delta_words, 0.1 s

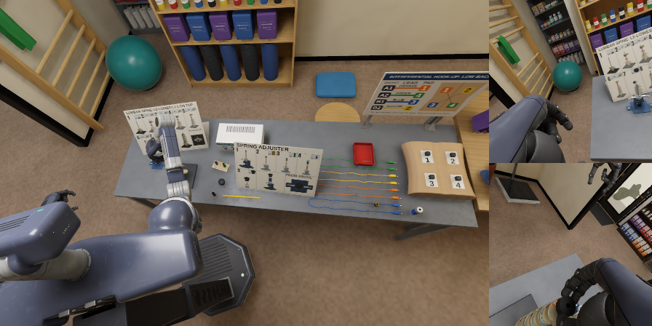R -542 1021 500, 0 100 -2, -92 -1 -39, 21, tips 15 29 124, 24 65 125, 6 64 125, -10 43 56, -22 42 51. L -902 962 280, 20 95 24, 30 17 -94, 30, tips 15 -16 124, 15 -78 125, 7 -43 74, -10 -40 66, -21 -39 59. Base. Camera 1305, -12 91 40, 99 14 0

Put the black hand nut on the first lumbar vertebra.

R right 1 down 1 open 2t500498500i499502500m501502500r500500500l501499500 L right 0 tipaway 0 open 1t500500500m500500500r500500500l500500500 B500500500
